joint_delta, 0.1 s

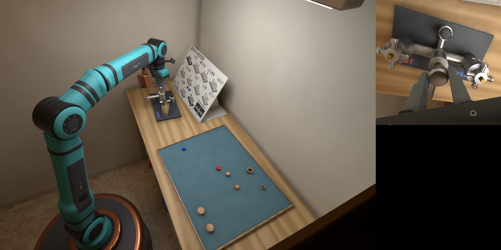R joints -20 12 82 0 86 -164, 737 239 153, 0 0 -100, 6 -100 0, 31. Camera 214 -563 825, 46 51 -73, 74 -67 0

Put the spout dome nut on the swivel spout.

R500501515500484500488
